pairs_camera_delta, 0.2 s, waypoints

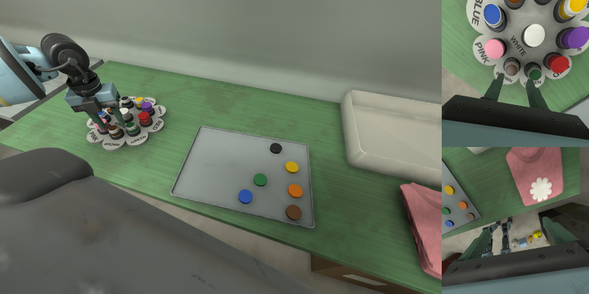R 395 101 216, 0 62 78, 91 33 -26, 110. L -340 -74 552, 0 62 79, 97 -20 16, 47. Base. Head 25 52. Camera 1315, 0 -62 -78

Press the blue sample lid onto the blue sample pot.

R: position x=+0 y=-1 z=+1 | L: position x=+90 y=+45 z=-23 rotation rx=-0.1 ry=+0.3 rz=+0.3 | base forward=+0 left=+0 turn_left=+0.0
